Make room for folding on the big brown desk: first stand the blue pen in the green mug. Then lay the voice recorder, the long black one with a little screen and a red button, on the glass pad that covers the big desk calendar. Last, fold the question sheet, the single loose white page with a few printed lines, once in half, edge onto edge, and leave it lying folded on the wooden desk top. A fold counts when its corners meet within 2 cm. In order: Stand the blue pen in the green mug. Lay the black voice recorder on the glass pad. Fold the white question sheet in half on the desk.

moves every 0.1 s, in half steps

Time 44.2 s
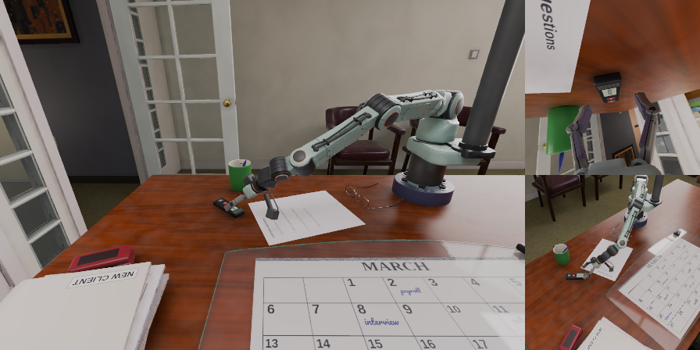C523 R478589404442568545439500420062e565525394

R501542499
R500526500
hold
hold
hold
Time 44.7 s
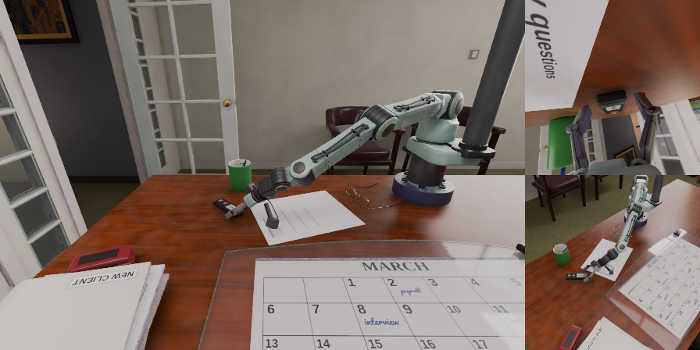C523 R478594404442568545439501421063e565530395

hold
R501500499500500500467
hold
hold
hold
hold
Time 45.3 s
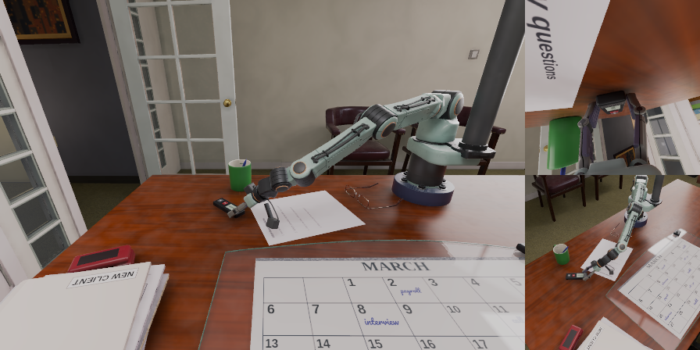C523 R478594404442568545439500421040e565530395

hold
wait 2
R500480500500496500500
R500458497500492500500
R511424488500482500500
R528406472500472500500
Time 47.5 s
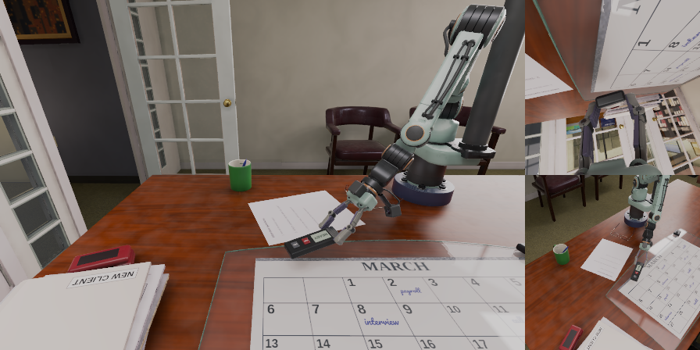C523 R533577355433568471540500408038e598484381

R589546420500456500500
R562566447500470500500e509550459
R536576471
R516566488
R504550496
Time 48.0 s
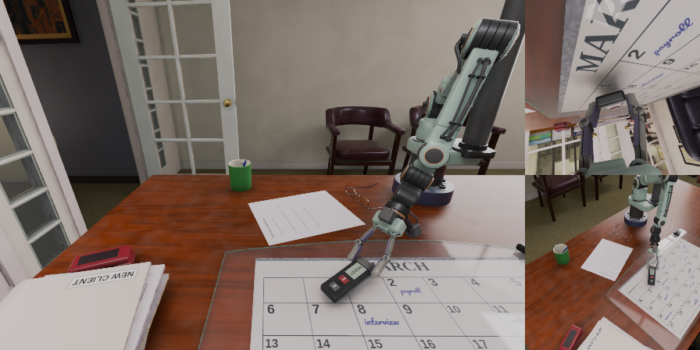C523 R547588343442568456560500420038e600491375

R501530499
hold
hold
hold
hold
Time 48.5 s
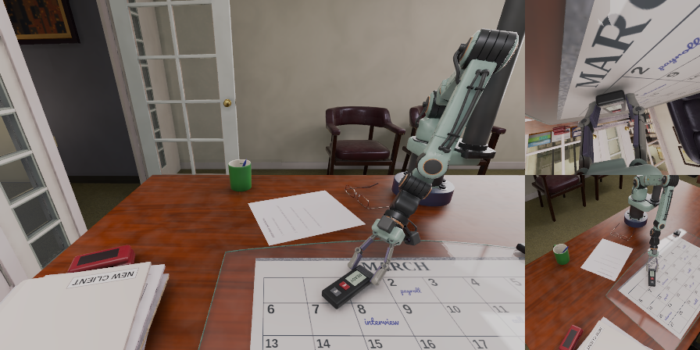C523 R547592342442568455560500420038e599495373

R501502501501500499514
hold
hold
hold
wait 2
R500480500503496500500
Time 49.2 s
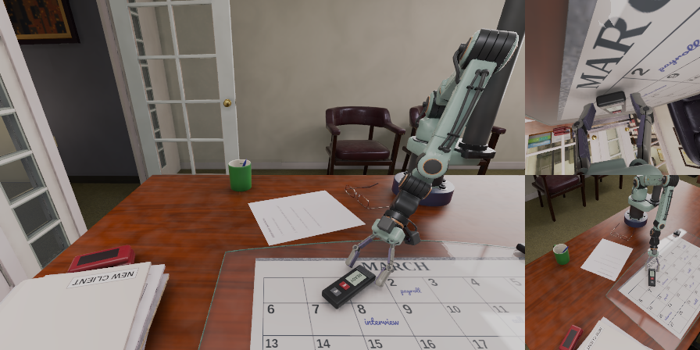C523 R547592343442569456560500420052e599495373

R500456503506492500500
R500428521513482496500
R500410545522470494500
R503422581530458489500
R507446609536450489500
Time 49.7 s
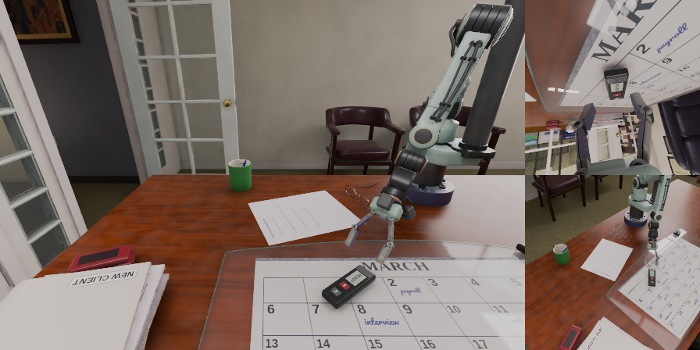C523 R547580348450574456570506429052e599482382

R510470631539444487500
R511484641539442487500
R512492645540442485500
R510496646542440487500e476476557
R510498646543440485500
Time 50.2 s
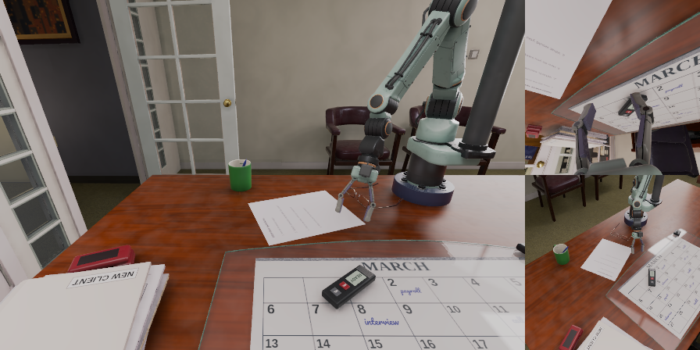C523 R549576374472589463592513462052e593472397

R510500646543440485500
R509502645543440485500
R509508642543440485500
R508518632543440485500
R509528618542442487500
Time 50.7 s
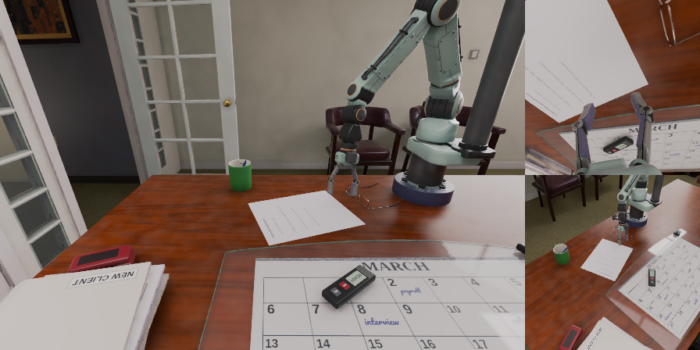C523 R551577402492598483600509504052e589471404

R506536588536450489500
R504540558527462492500
R503532530519476494500
hold
hold
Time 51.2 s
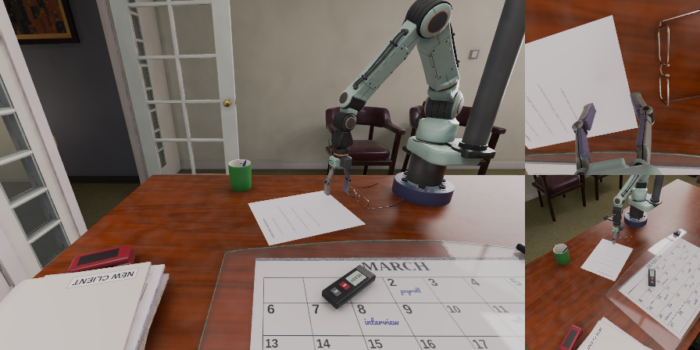C523 R552583413500600500596500529052e585477401

R500502500
hold
hold
R499514499500500500484
R497530500
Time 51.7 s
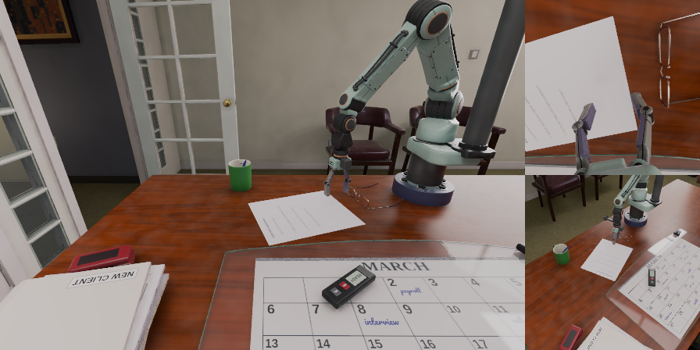C523 R552584413500600500595500530052e585477400

R497548500e471540483
R499558501e467548481
R499554501e471544483
R500542500e477536489
R500526500
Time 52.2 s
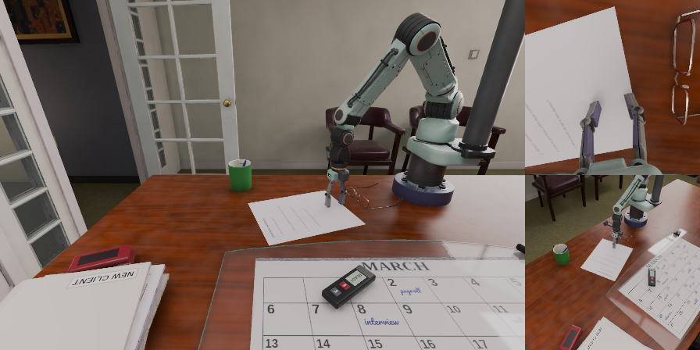C523 R551594414500600500595500530036e579485397

hold
hold
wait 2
R500502500500500500490
R500502500500500500490
R500502500500500500490
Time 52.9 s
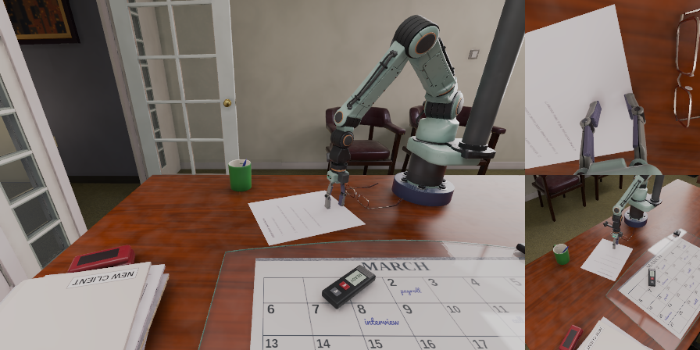C523 R551595414500600500595500530036e579486397

hold
R500504500500500500490
R500504500500500500490
R501504501500500500490
R501504501500500500491
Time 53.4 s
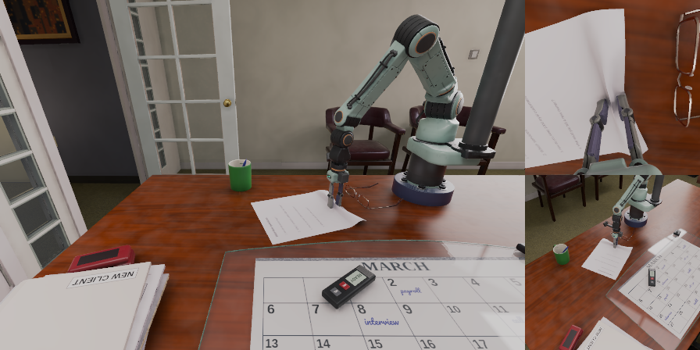C523 R551594414500600500595500530011e579486397

hold
R500504500500500500497
hold
R501504499500500500506
hold
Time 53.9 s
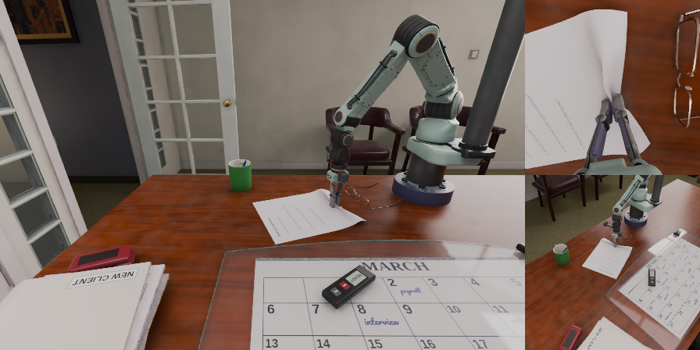C523 R551594414500600500596500530002e579486397

hold
hold
hold
hold
R500502500500500500495
R500500500
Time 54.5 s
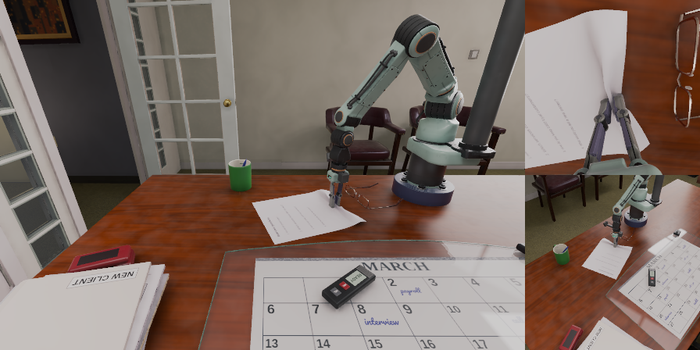C523 R551594414500600500596500530005e579486397

R500498500
R500494500
R501474501502500493500
R503452503504500486500
R503416506506502476500
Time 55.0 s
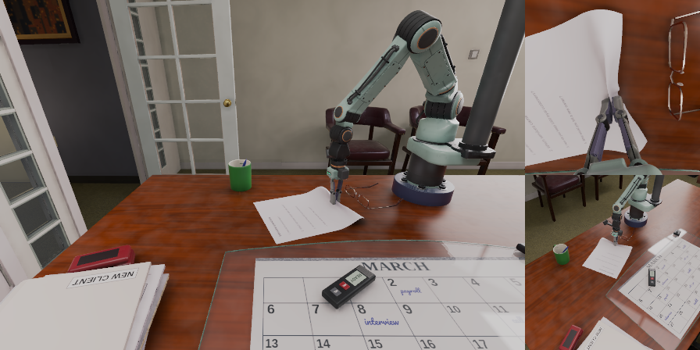C523 R551590414504600501595496530002e580484398

R503386506509502468500
R504364507511504461500
R505354509511504458500
R505350509512504457500
R505348509512504457500
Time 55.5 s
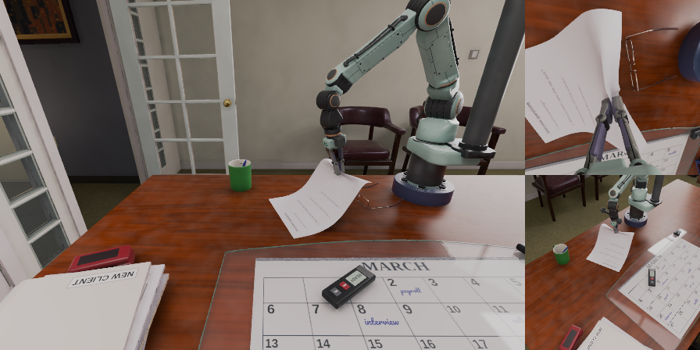C523 R552565415528596507592471526001e586473405

R507346510514504455500
R507350510514504455500
R505366512512502460500
R501382513512502465500
R497398511510502469500
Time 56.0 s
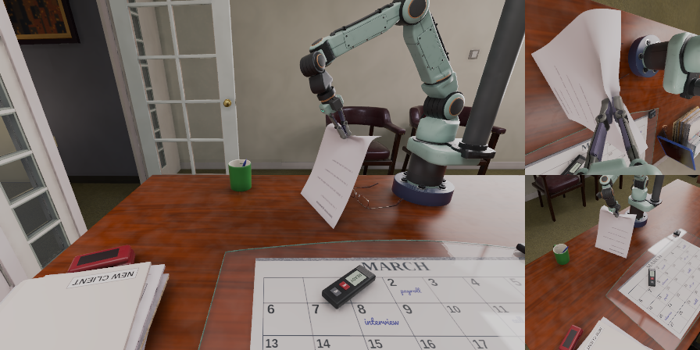C523 R553539416553584514581446521001e584469421

R483434505509502471500
R466476498507502472500e441548539
R444518488502502482500
R425546482499502496500
R406554476497502511500
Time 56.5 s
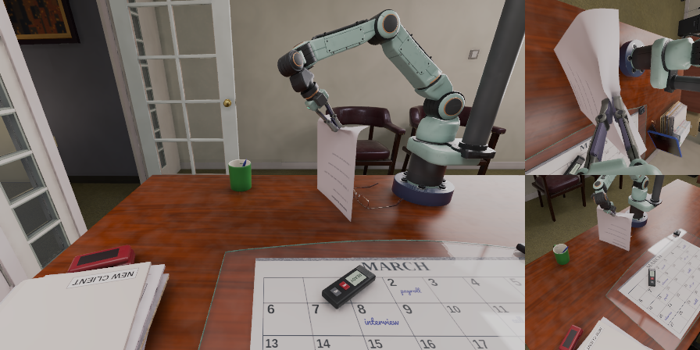C523 R546535416563576516574435519001e574477430

R397554474494500524500
R392554473492500534500
R392558473491500541500
R402566475489500545500
R412574477487500549500
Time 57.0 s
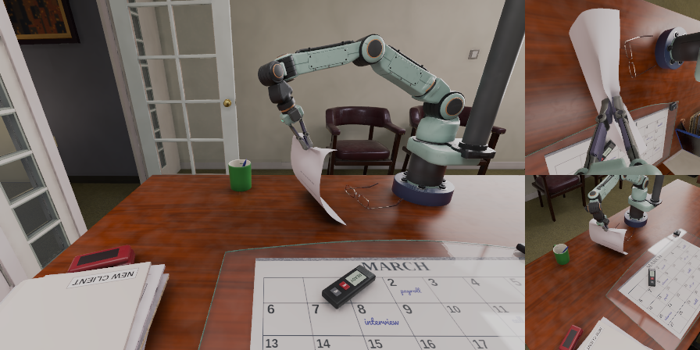C523 R525548410545589511586454521001e565491425

R433580482489498550500
R455584486487500552500
R481582493487500552500
R499576499484500552500
R511570506486500553500
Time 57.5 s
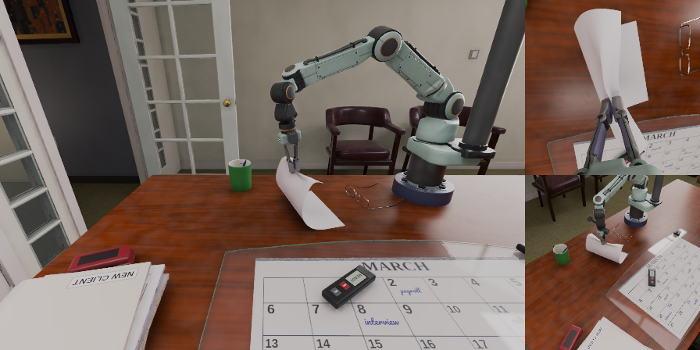C523 R519564408514599503596486524001e569487414

R516566509487500552500
R518556511490500546500
R516544509492500536500
R512528508494500524500
hold
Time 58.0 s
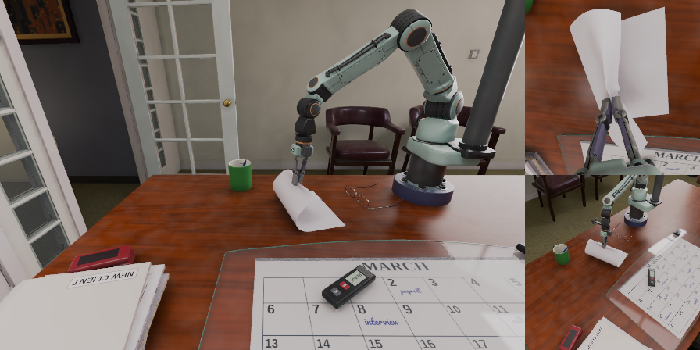C523 R522574409488599497596512524001e578482403

R504506502500500506500
hold
hold
hold
R515510502
R534522508499502501500
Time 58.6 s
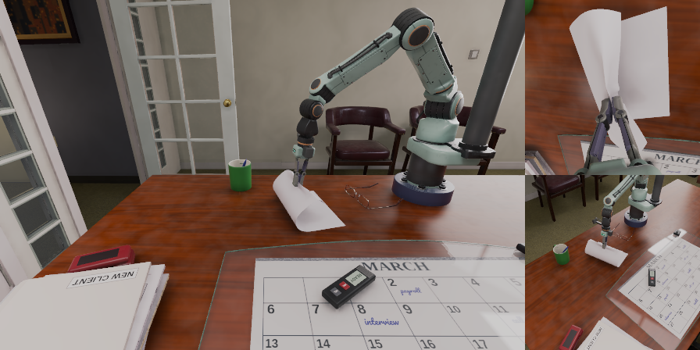C523 R522574410487599497596514524001e579482402

R556538512498502504500
R570548515
R577556517500502506500
R577558517
R567564515500502503500
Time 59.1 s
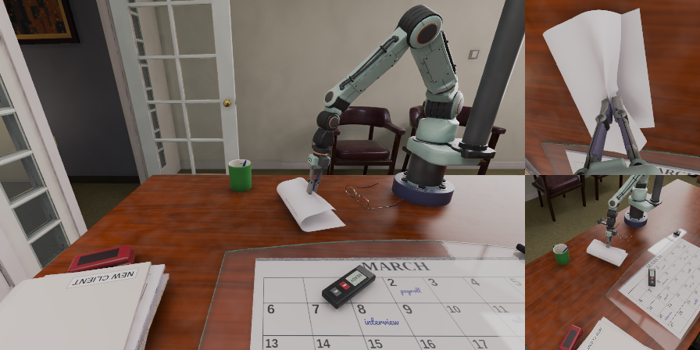C523 R533582412484599496596516523001e581481399

R555566513
R536560508
R521550505
R510532502
R504518502
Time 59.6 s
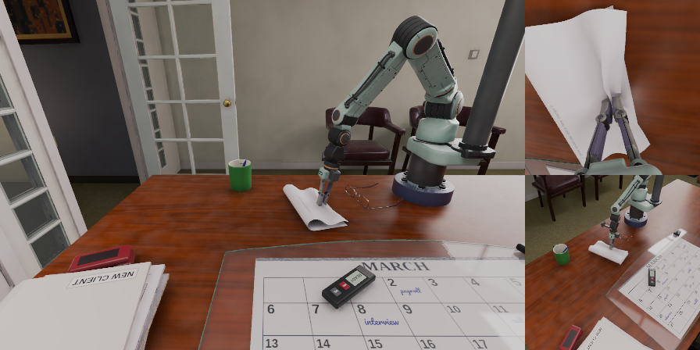C523 R542594414483599496596517522001e578487397

hold
hold
hold
R480502496500500500540
R461502492500500500540
R444506488500500503540
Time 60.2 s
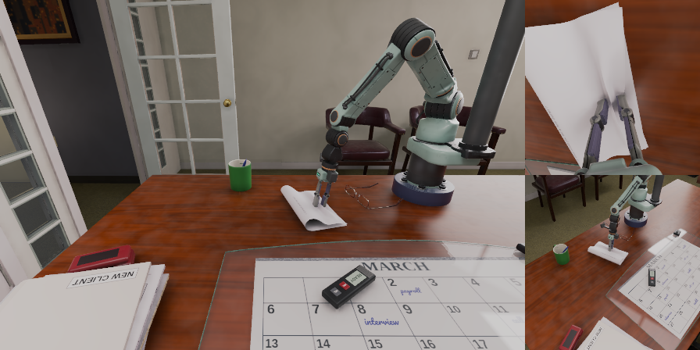C523 R539594413483599496596517522023e577487397

R443514487500500503540
R455518489500500500540
R469520493502500496539
R482522495503500489500
R492518497504500480500
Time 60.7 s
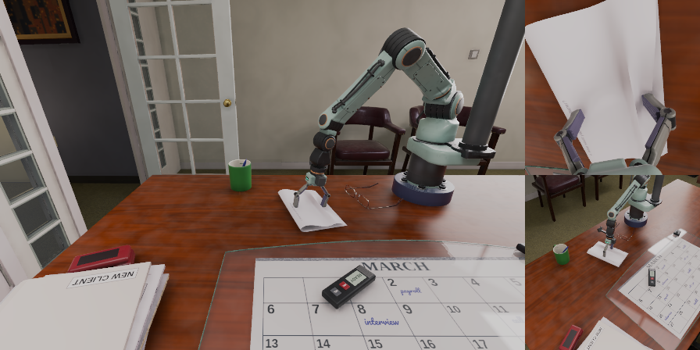C523 R532596412486599497596515522082e574491398

R496512498506500473500
R496512498506500471500
R497510500
hold
hold
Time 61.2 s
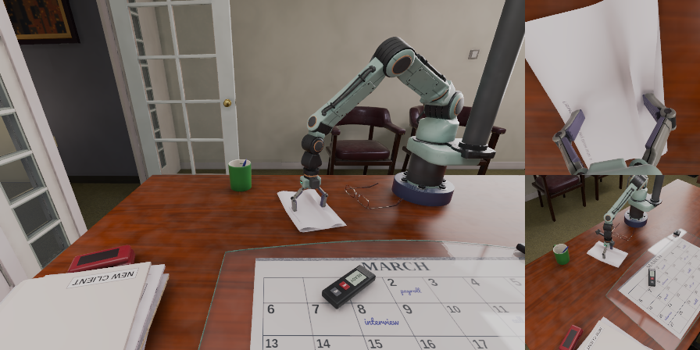C523 R531598412501600500597499523082e570495400

hold
hold
R501484501500506497509
R500466500500516497500
R493448498501538499500
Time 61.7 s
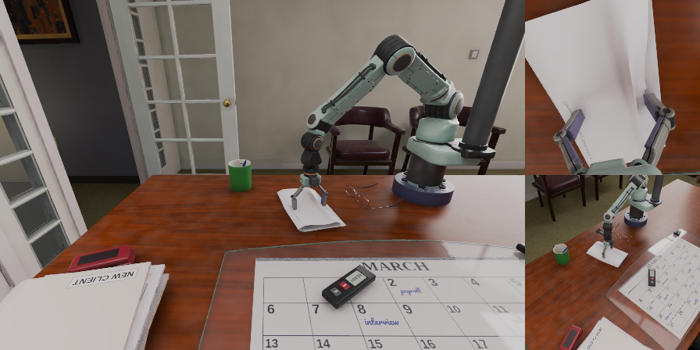C523 R531595412502600500598498518085e571494400

R485444495500560500500
R478456493500576500500
R472470493500584500500
R469484495501588501500
R468492494501590501500
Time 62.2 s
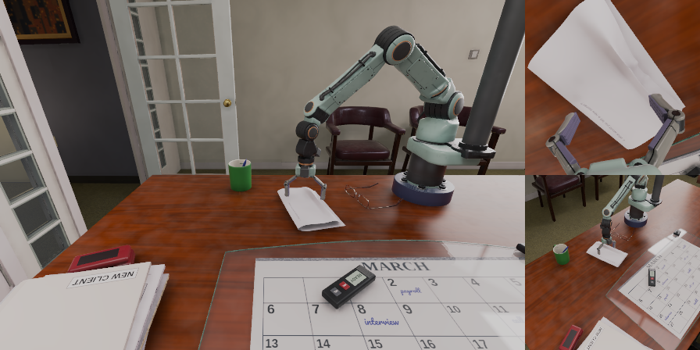C523 R527588411501600500595499469092e571489405

R468496494501592501500
R469498493500592500500e486510518
R468500491499592501500
R469504493499590501500
R468510491500590503500
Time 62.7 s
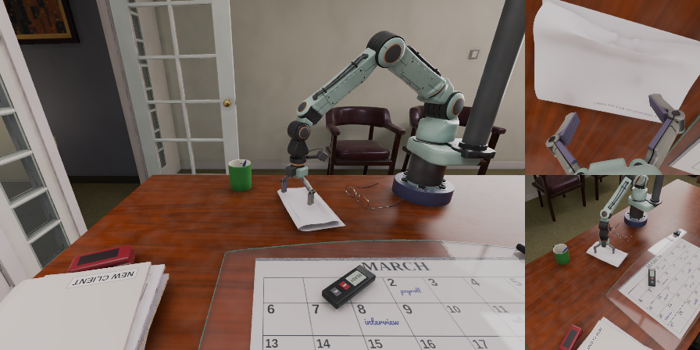C523 R521588409501600500560499420092e569491409

R471520494501586501500
R476538494501570501500
R486556496500552500500
R493558498500530500500
R497548500500516500500
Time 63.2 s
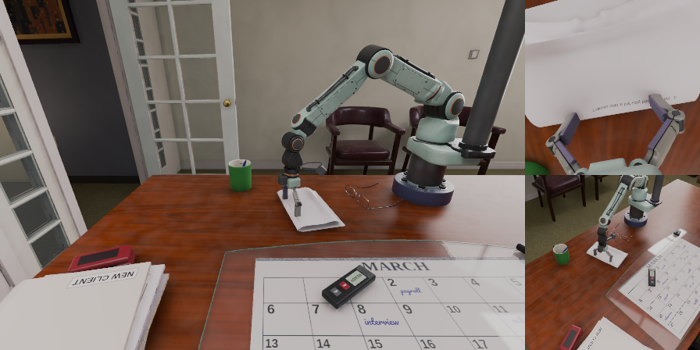C523 R517596408500600500524500403092e564497411

R500530500
R500516500
hold
hold
hold
R500484500
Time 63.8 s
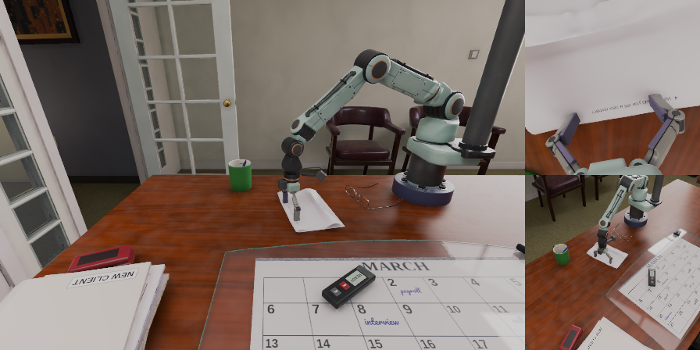C523 R517599408500600500523500403092e563500411

R501462501
R506426500
R514398504
R536386508
R561388515
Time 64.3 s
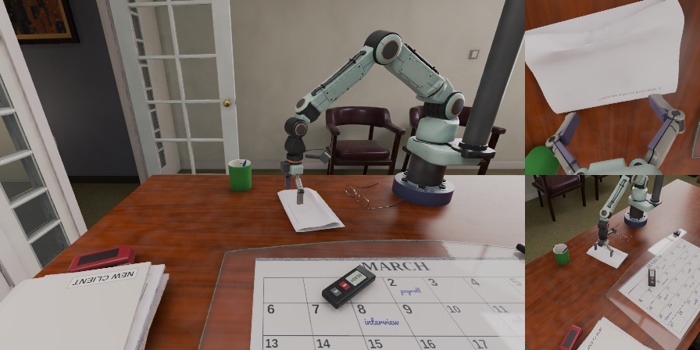C523 R520583409500600500523500403092e568490412

R587400519
R602410524
R609418526
R608426524
R592438522
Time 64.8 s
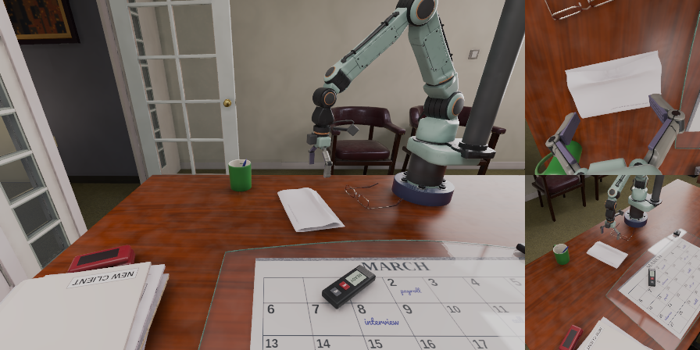C523 R537568413500600500523500403092e585470414

R573454515
R545472511
R524486506
hold
hold
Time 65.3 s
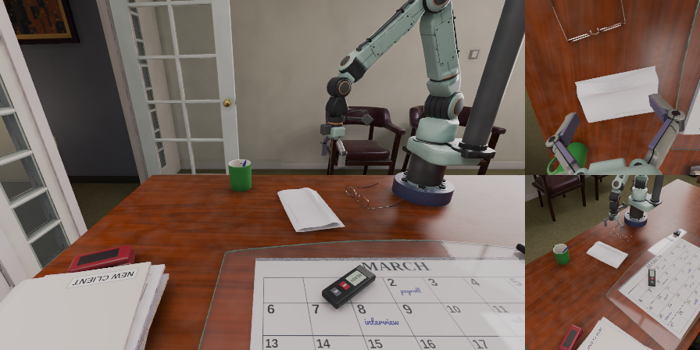C523 R546562415500600500523500403092e594463417

hold
hold
hold
hold
hold
